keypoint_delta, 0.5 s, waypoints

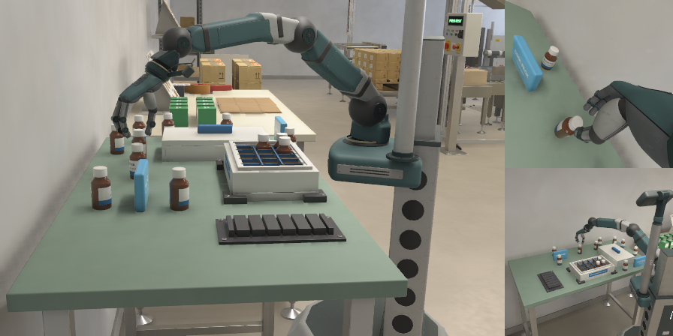R -272 275 1372, 0 100 0, -87 0 -49, 37, tips 15 21 124, 22 73 126, 4 73 125. Base. Camera 393, 0 26 97, 100 -2 0

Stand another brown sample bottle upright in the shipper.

R500534499490500494510500505t500506500i500493500m500494500 B500500500
